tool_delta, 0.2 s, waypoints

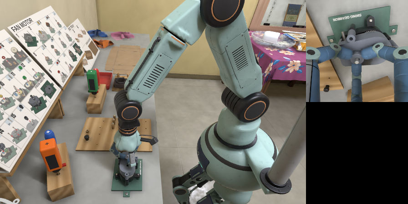R -49 597 437, 0 100 -1, -60 -1 -80, 16, tips 0 -17 132, 15 7 132, -13 7 132. Base. Camera 671, 5 60 80, 100 -8 0

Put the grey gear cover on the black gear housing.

R501500510500500500485t500505497i493495495m506497496
